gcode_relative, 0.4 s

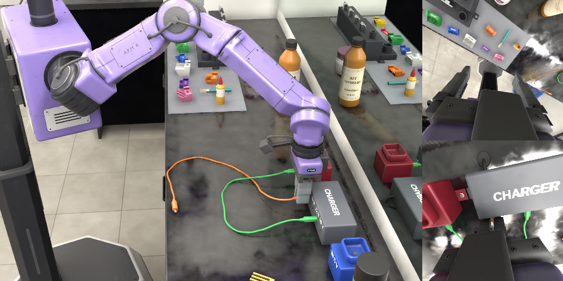R 476 -574 34, 0 0 -100, -35 -94 0, 11. L 476 53 305, 0 0 -100, 0 -100 0, 94. Base. Camera -100 -1347 817, 34 76 -56, 91 -42 -1

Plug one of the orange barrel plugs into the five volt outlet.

T1 G91 G1 X-0.6 Y-0.5 Z-0.3 A0.5 B0.1 C-0.1 S26.8
M100 (base) 0.2 0.0 0.1
